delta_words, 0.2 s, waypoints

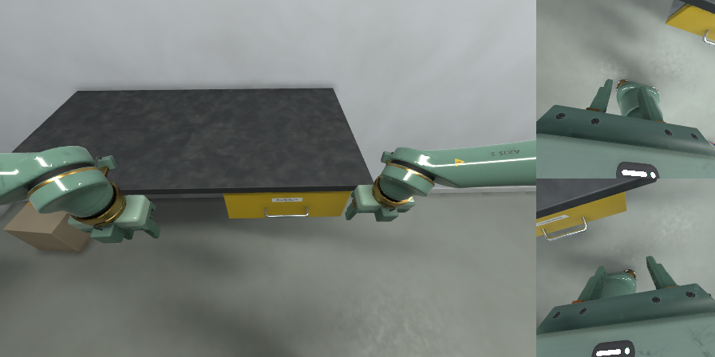R 242 486 305, 0 98 20, 100 0 1, 70. L -261 426 224, 0 99 16, 100 -1 4, 45. Base. Head 0 49. Camera 1365, 0 75 66, 100 0 0

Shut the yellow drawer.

done
